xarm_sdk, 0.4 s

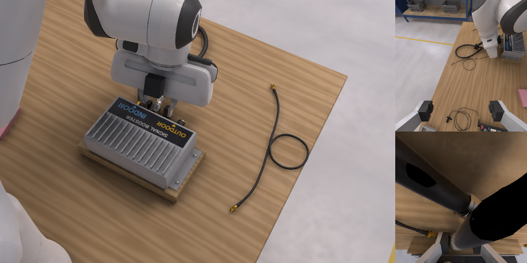R 449 -319 815, -44 -13 -89, 28 -96 0, 30. L 513 51 1084, 33 -67 -66, -93 -36 -9, 80. Camera 31 -690 1553, 47 31 -83, 58 -82 2
right.set_servo_cartesian([448.6, -318.6, 815.0, -180.0, 27.0, 16.3])
right.set_gripper_position(320)
left.set_servo_cartesian([512.9, 50.5, 1084.1, -172.2, -47.9, -74.6])
left.set_gripper_position(850)

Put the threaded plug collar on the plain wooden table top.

right.set_servo_cartesian([462.4, -314.5, 848.8, -179.9, 27.1, 16.4])
right.set_gripper_position(405)
left.set_servo_cartesian([512.9, 50.7, 1084.1, -172.2, -47.9, -74.6])
